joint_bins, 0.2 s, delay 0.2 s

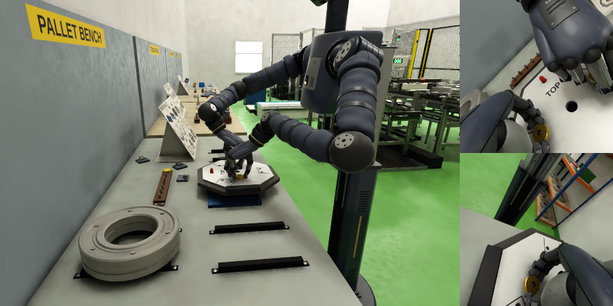R joints 65 13 -87 77 104 -87 -98, 409 12 80, 0 0 -100, -94 34 -1, 23, tips 15 27 124, 24 65 125, 6 65 125, -10 40 61, -21 40 55. L joints 28 50 -63 131 13 -77 64, 404 150 81, 0 0 -100, -99 16 0, 23, tips 16 -26 124, 23 -64 126, 6 -64 125, -10 -40 63, -21 -39 56. Torso joints 811. Base. Camera 496 1029 463, -6 -94 -32, -100 7 0

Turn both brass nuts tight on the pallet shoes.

121 147 131 155 105 166 194 22 128 131 127 128 128 128 128 127 128 128 128 127 128 129 127 160 139 103 111 198 169 35 21 128 126 128 128 129 127 128 129 128 128 128 127 128 128 127 128 128 128 128
